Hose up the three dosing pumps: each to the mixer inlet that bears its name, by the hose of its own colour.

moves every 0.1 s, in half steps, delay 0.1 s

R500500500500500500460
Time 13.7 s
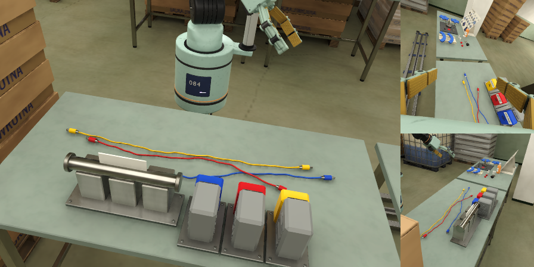C541 R583621503558562447451475417176e520477621

R493502498499500503460
R483506493497500505460
R462512488497500510460
R437520481494500515460
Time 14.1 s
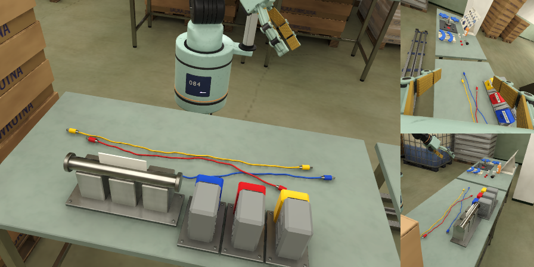C541 R580622502557563447452473417151e520477620

R416524478493500522460
R404528473492500526460
R398530473493500530460
R396532472494502532460
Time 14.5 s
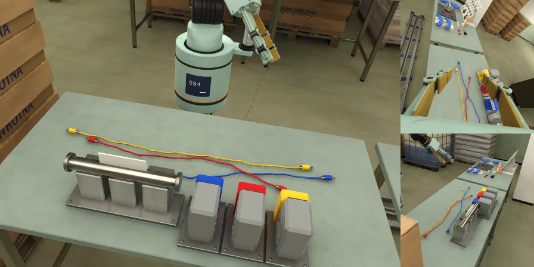C541 R562627497548567444458462418093e519477618

R398530473496502533460
R400528473496502533468
R397528469497504535500
R397530469500506538500
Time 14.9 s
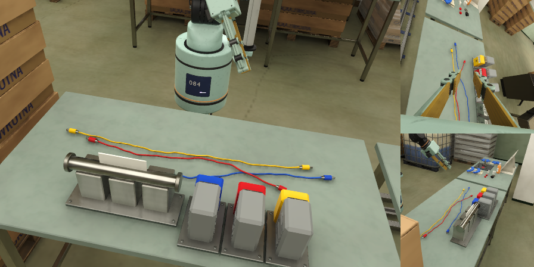C541 R540633491534574442468451419039e517478613

R398532467503506539500
R400532466505506540500
R402536466507506540500
R406536464509508539500
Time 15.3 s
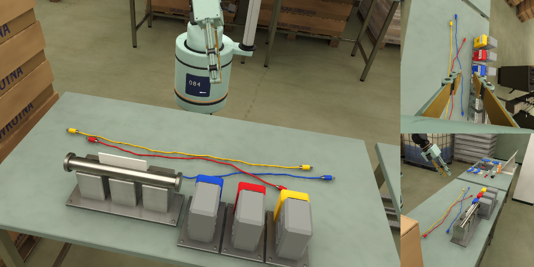C541 R518641484513581443481446418039e515479605

R408536466512508540500
R411536467513508540500
R418536469515510539500
R420538470517510538500
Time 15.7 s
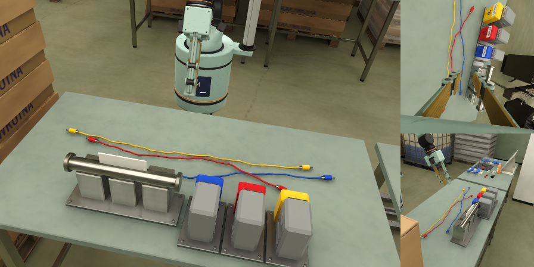C541 R499650477490586450491450414039e514482591

R425540471519510538500
R428540474519508536500
R432544472519508536500
R430546475520508535500
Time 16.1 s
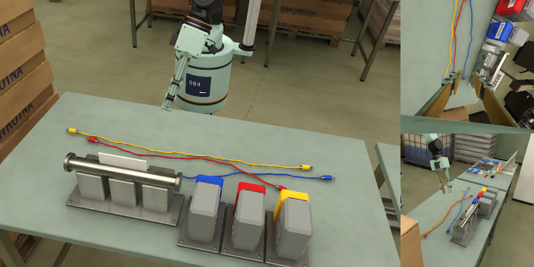C541 R483660471467587464498461408039e515488572

R430550473522506535500
R430552473522506535500
R428556474524506532500
R428560474525504530500
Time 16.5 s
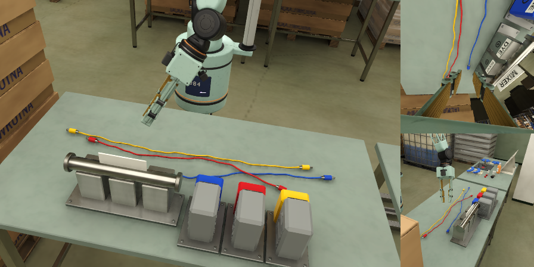C541 R468670466446582480501477403039e515499549

R427560478524502528500
R434558480524502526500
R447546486520502521500
R466532493511502515500
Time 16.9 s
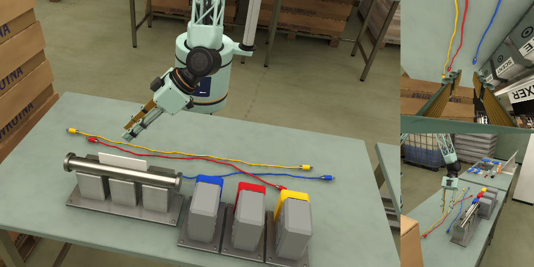C541 R453683461433574496501496400039e513516526

R483514499505500509500
hold
hold
hold
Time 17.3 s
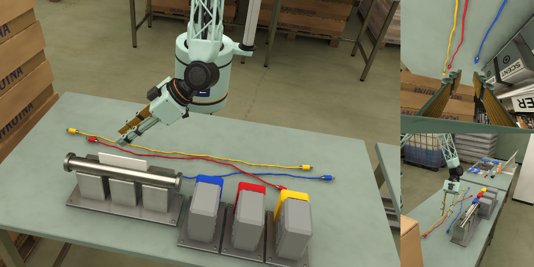C541 R449686460429571500501501400039e512523518

R499502498
R496508493
R490520489
R482540479
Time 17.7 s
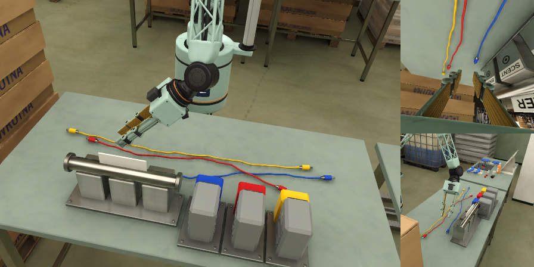C541 R449687459429571499501500400039e512523518

R475554468
R470568462
R469572466498500501500
R477564476
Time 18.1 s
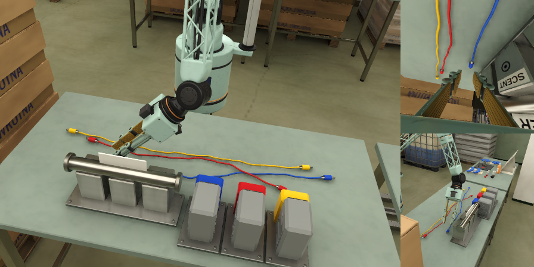C541 R443700453429571501500501400039e508533509

R488552489
R496536499
R497526499
R500514500
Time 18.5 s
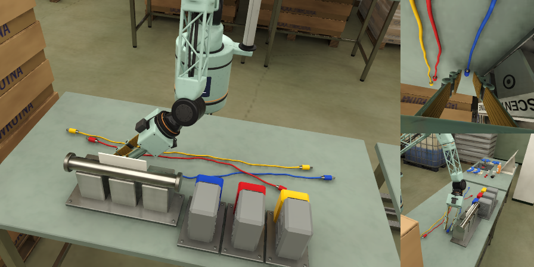C541 R440710451429570500500500400039e505543501

hold
hold
R500500500500500500461
hold
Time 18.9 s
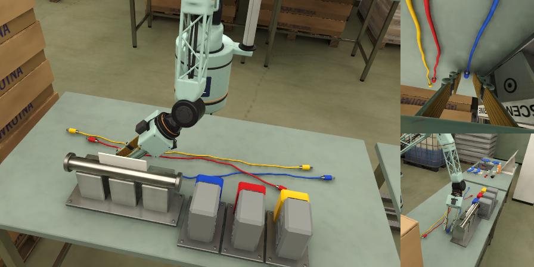C541 R440711451429570499501500400039e505544500

hold
hold
hold
hold
